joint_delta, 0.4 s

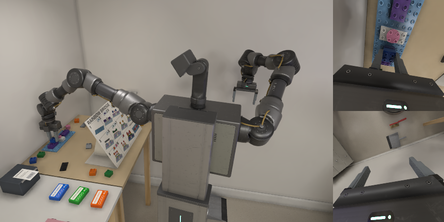R joints 130 18 -122 87 -74 38 153, 563 -205 248, 0 0 -100, 0 100 0, 110. L joints -19 114 -90 69 26 42 -63, 81 854 45, 0 0 -100, 16 -99 0, 31. Torso joints 641. Base. Camera -839 -133 833, 85 26 -45, 30 -95 1

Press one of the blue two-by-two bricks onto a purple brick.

R500497500498499501501500 L492486512493493493498469
